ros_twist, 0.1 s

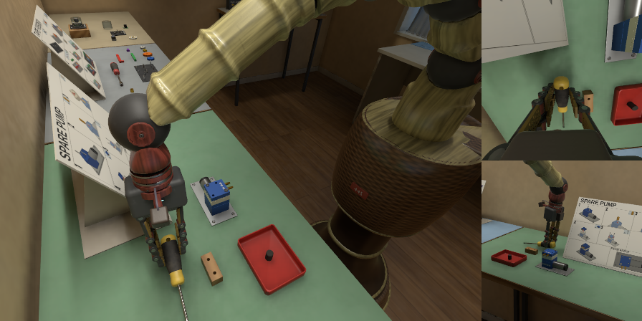R 786 -50 52, 2 14 -99, -99 16 1, 32. Camera 835 240 533, -44 -62 -66, -85 53 6

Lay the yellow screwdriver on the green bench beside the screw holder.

twist: {linear: {x: 0.002, y: -0.007, z: -0.061}, angular: {x: -0.12, y: 0.04, z: -0.03}}
gripper: {position: 0.026}
